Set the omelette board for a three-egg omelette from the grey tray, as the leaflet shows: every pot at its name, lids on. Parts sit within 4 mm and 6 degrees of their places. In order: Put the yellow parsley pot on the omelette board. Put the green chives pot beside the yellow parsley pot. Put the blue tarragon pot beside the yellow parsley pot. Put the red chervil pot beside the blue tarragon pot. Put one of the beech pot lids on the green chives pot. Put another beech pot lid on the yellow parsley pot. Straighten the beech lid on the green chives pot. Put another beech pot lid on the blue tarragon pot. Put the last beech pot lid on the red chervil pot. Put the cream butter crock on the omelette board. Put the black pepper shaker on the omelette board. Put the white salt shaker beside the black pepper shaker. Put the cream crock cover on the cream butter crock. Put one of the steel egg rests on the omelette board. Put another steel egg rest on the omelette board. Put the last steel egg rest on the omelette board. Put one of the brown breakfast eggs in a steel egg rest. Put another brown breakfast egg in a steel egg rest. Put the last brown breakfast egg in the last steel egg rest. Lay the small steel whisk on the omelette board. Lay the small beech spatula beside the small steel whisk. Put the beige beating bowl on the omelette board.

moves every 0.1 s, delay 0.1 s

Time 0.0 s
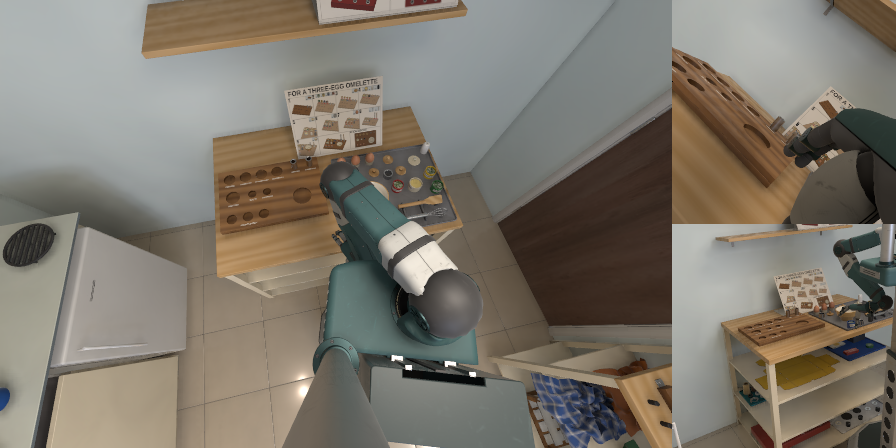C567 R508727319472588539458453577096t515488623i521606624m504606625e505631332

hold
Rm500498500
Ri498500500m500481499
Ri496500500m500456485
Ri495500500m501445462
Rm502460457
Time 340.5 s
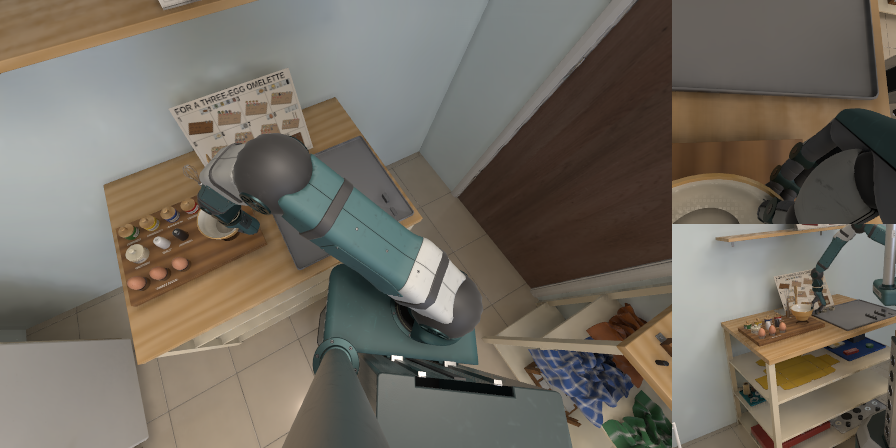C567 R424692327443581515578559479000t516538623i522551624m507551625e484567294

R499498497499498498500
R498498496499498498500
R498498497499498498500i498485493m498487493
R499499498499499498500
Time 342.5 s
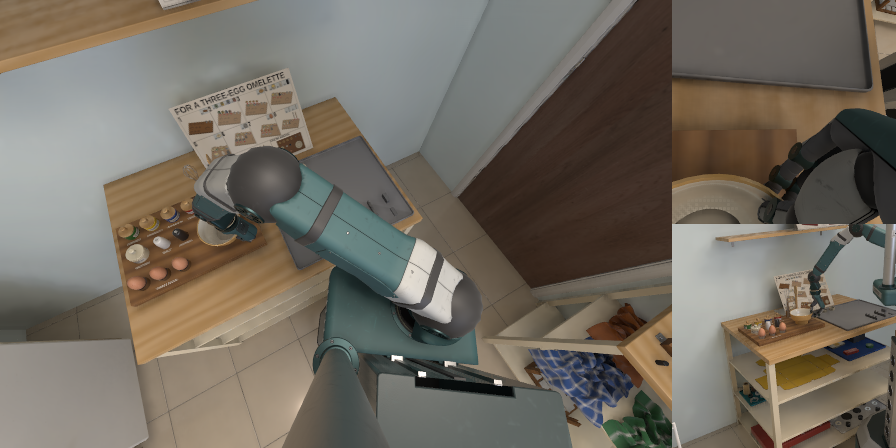C567 R422696323447584513581555478000t516538623i524550624m504550624e481572293

R500505500t501528487i495490495
R500499500
hold
Rt501526487i496485492
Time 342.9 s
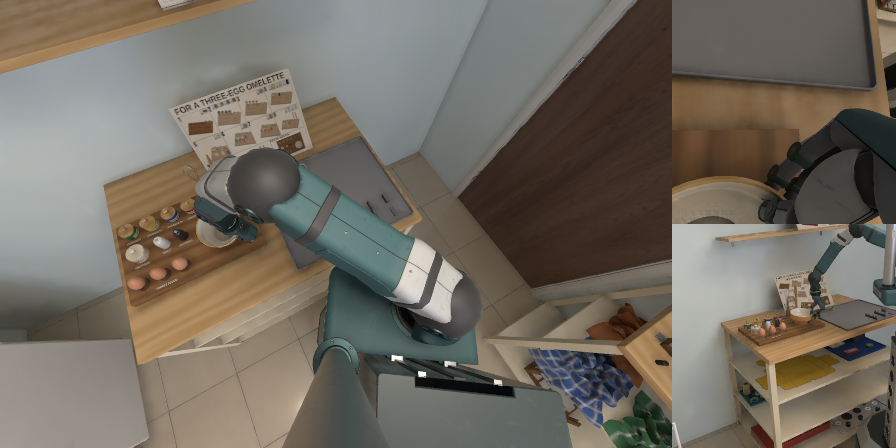C567 R422697323446583513580555478000t516538623i523551625m504550624e480573293

hold
hold
hold
R500494500
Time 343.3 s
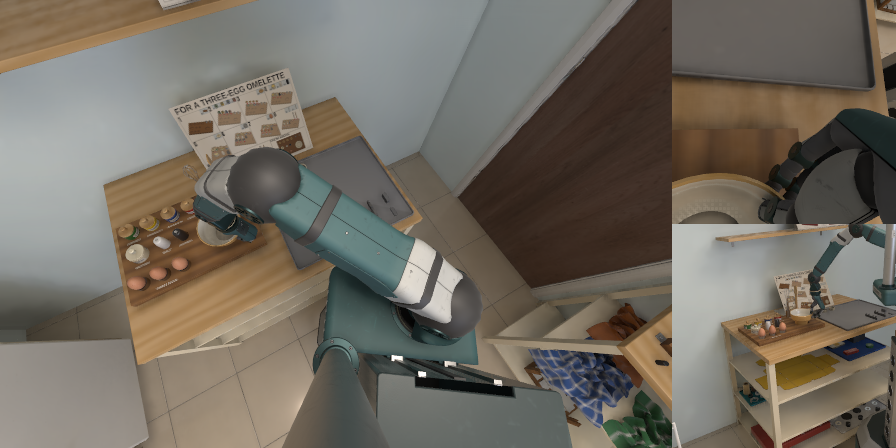C567 R422697323447584513581555478000t516538623i523551624m504550624e481573293

R500489500500501500500
R500487500
R501488500
R501492500
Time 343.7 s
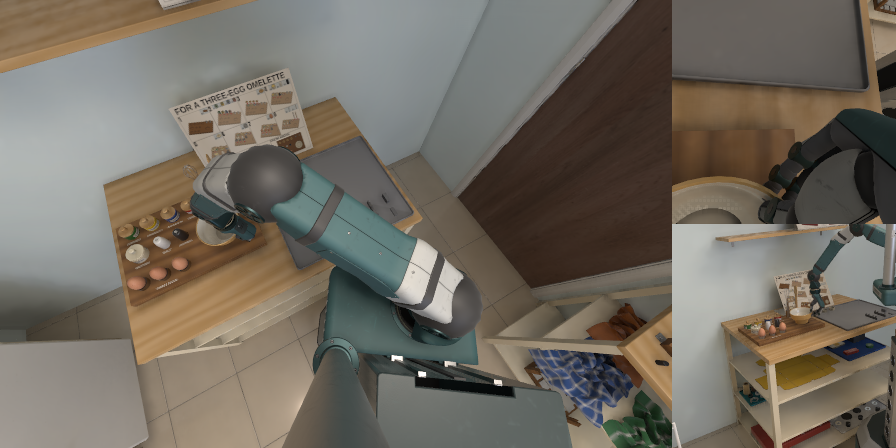C567 R422694323447584514581554477000t516538623i523551624m504550624e482571293

hold
hold
hold
R501500500
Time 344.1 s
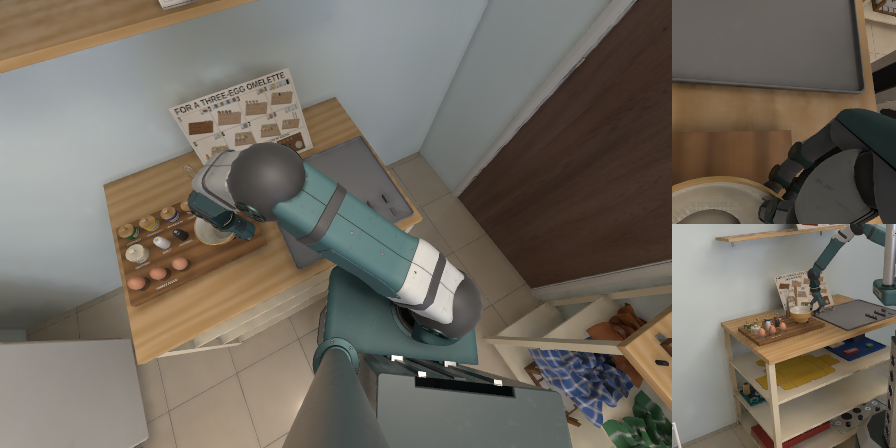C567 R422692323447584514581554477000t516538623i523551624m504550624e482569292

R501502502500499500500
R501504503
R501504504500499501500
R501503503500498501500
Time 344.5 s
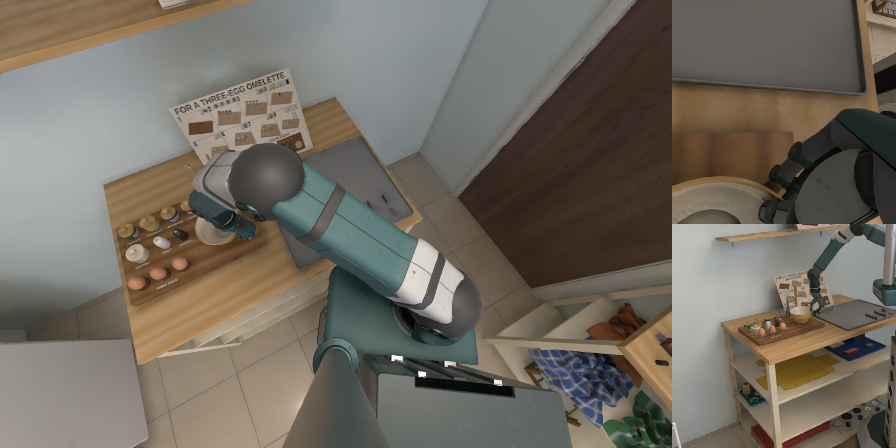C567 R423693324448584513581554477000t516538623i523551624m504550624e482570293

R502503503
R502504503500499500500
R501505502
R500505501
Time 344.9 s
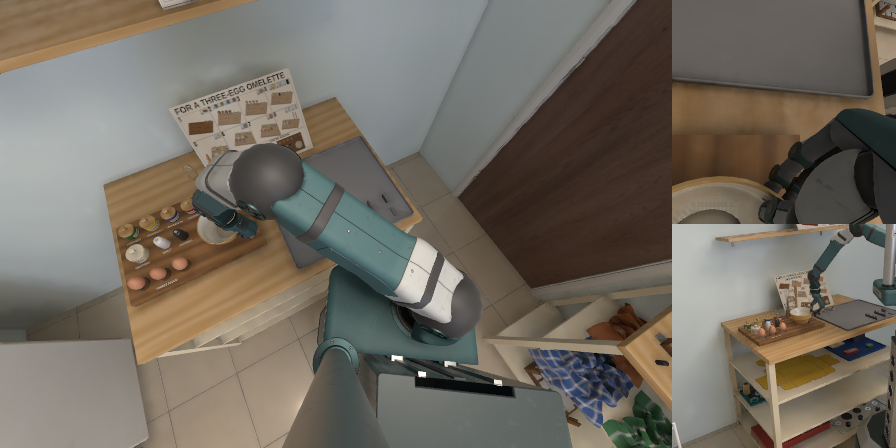C567 R423695325447584512582554479000t516538623i523551624m504550624e481572294

R501505500
R501505500
R501505500
R500504500
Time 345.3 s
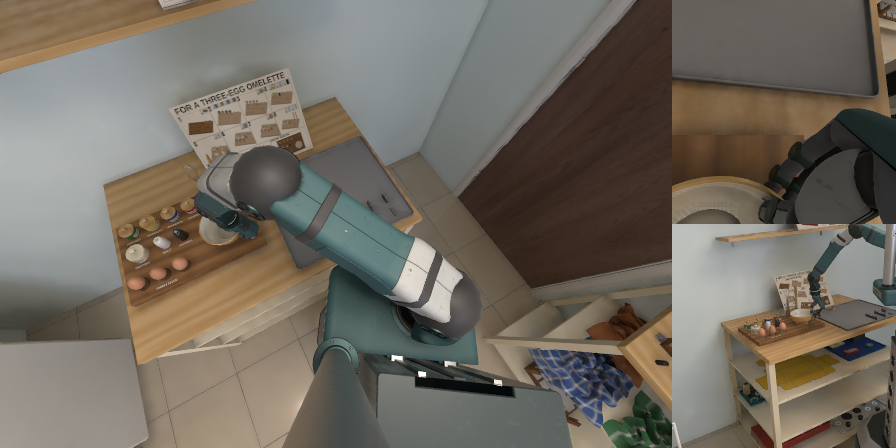C567 R423698325448585511582553479000t516538623i523551624m504550624e481574295

R500504500
R500503500
hold
Rt502527487i496484492m500492497
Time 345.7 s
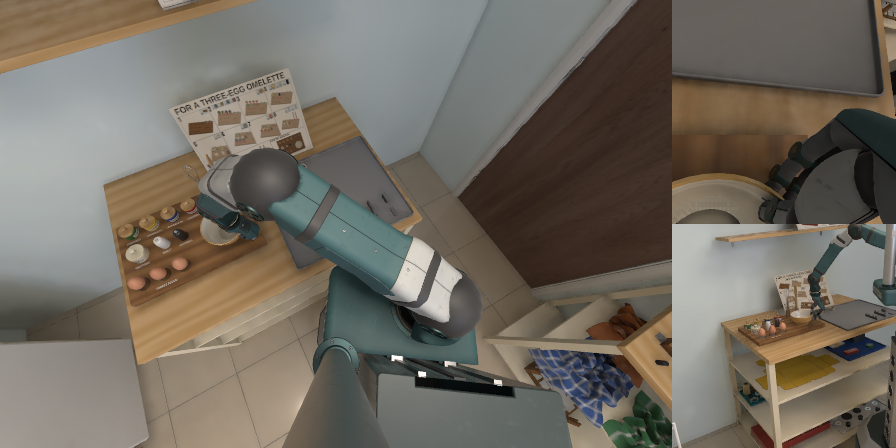C567 R423700325448584511582554479000t516538623i523551624m504550624e480575295

hold
R500499500
hold
hold
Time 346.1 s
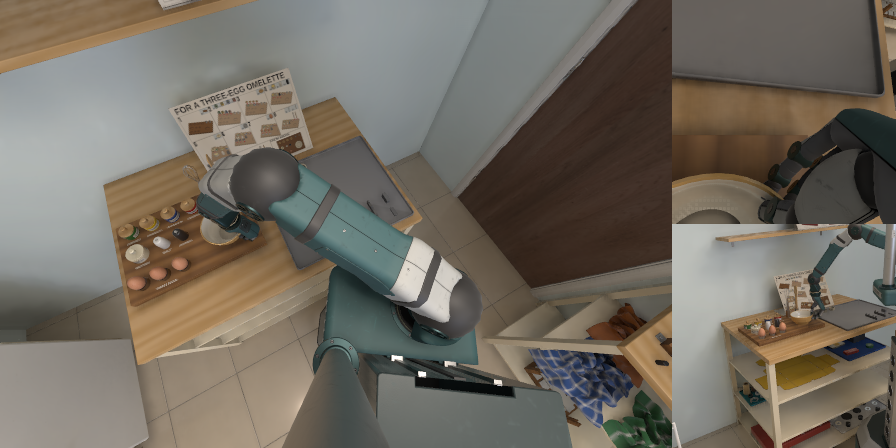C567 R423700325447584511582554479000t516538623i524551624m503549624e480575295

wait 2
R500500500500500500500t501516494i497491496m501496498
Rt500502500i500499500m500499500
Rt500498500i501502500m500502500
Rt500497500i501504500m499504500
Rt499492500i501510500m499509500
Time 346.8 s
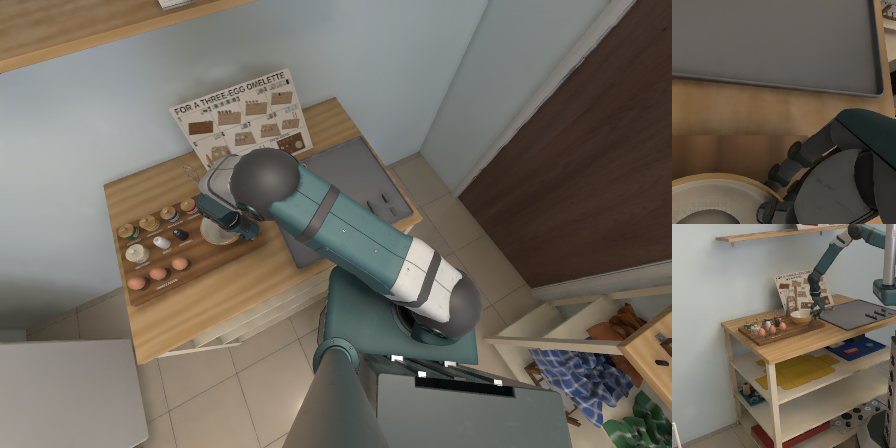C567 R423700325448585511582553479000t516536624i524552625m503549624e480575295

Rt499486500i500516500m500514500
Rt499492500i499512501m501514501
Rt500497500i498506501
Ri497501500m501504501
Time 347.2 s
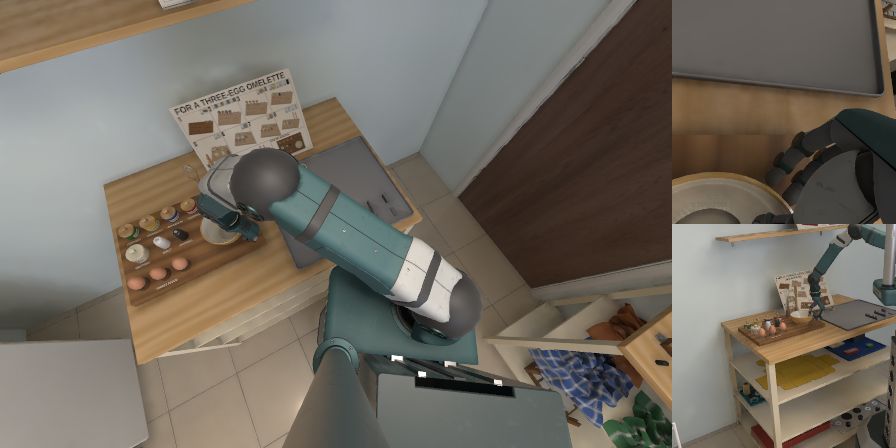C567 R423700325448584511582554479025t515525624i524567625m503564624e480575295

hold
hold
hold
R500494499
R501487499
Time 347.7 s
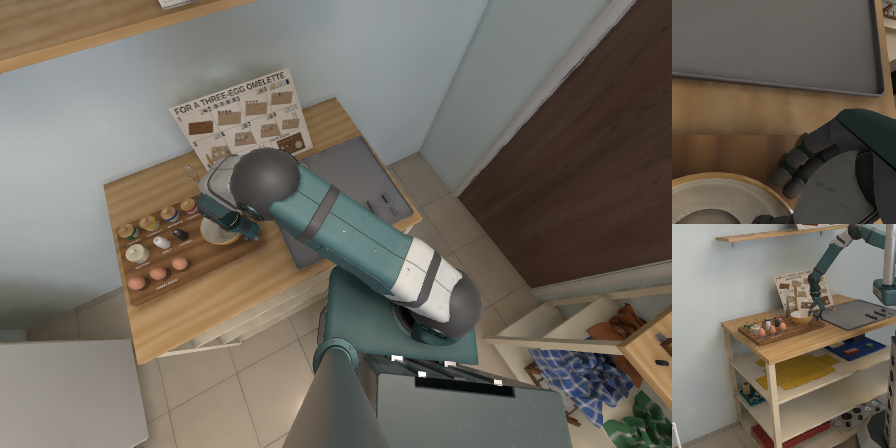C567 R423700325448584511582554479027t515526624i521567625m504567625e480575295

R506478499500501500500
R514472498
R528473496500502500500
R541478493500503500500
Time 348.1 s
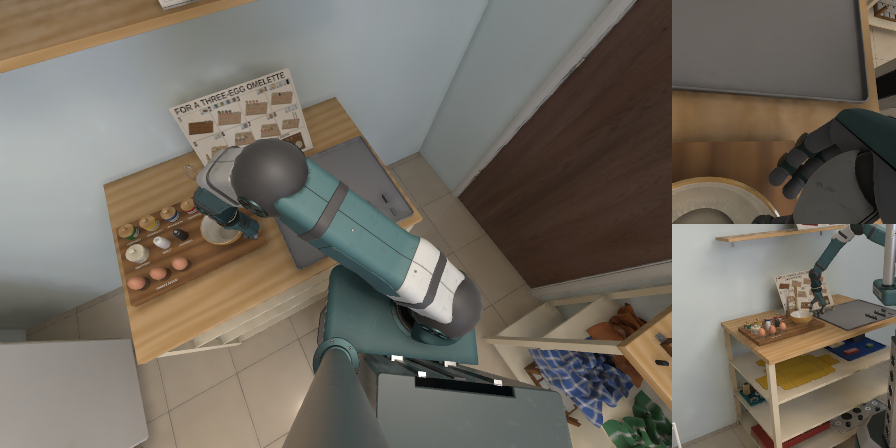C567 R426691325448584512581554478027t515526624i521568625m504567625e484568294

R547481492500504500500
R549482492500504499500
R549483492499504499500
R547484492499504499500
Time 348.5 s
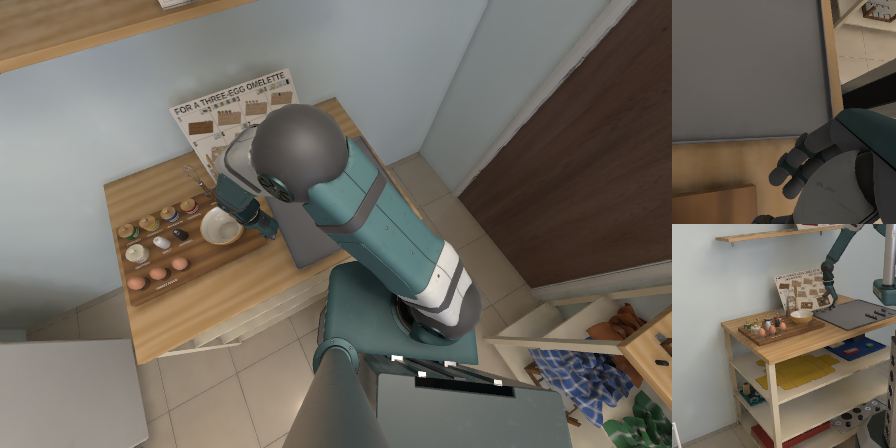C567 R442683322448584515580554475027t515526624i521568625m504567625e495553291

R542485493500504499500
R535487494500504499500
R525491496500503499500
R517495497500502499500
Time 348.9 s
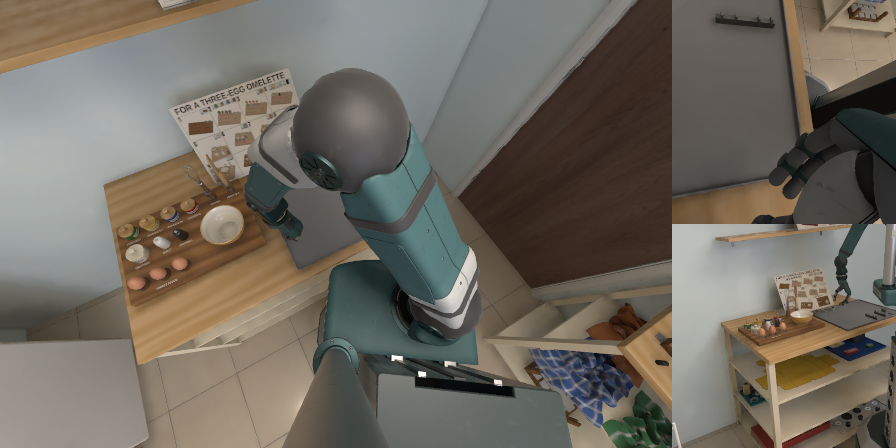C567 R461677320449584518579554470027t515526624i521568625m504567625e507543288

R508497499
R502499500500501500500
hold
hold
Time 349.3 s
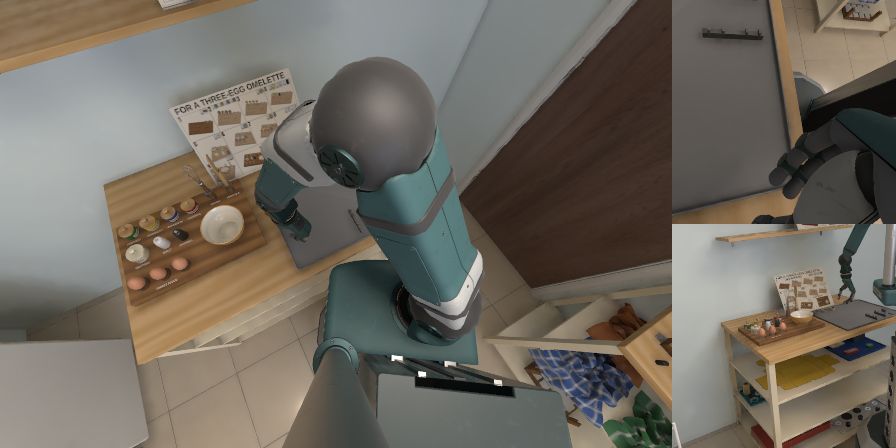C567 R467675319450584519578554468027t515526624i521568625m504567625e510541287

hold
hold
hold
hold
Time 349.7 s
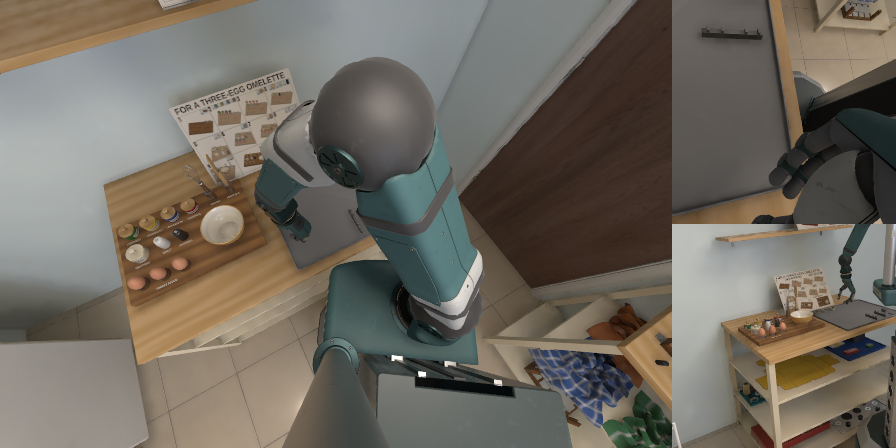C567 R467675319450584519578554467027t515526624i521568625m504567625e510541287

hold
hold
hold
hold
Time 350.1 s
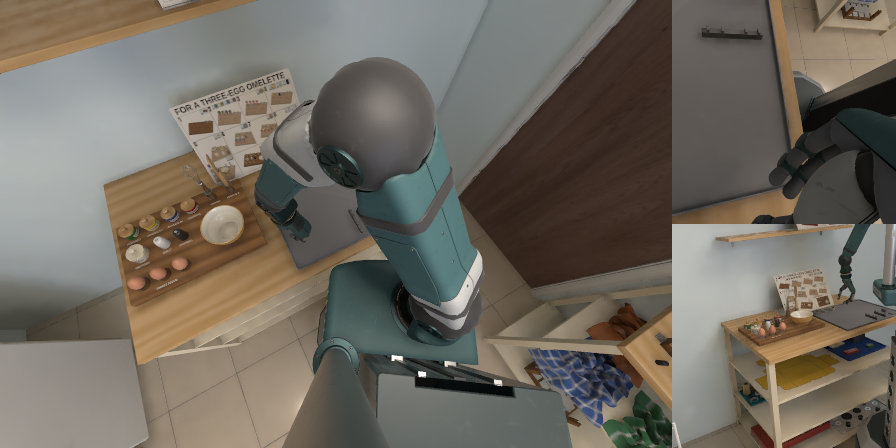C567 R467675319450584519578554467027t515526624i521568625m504567625e510541287

done
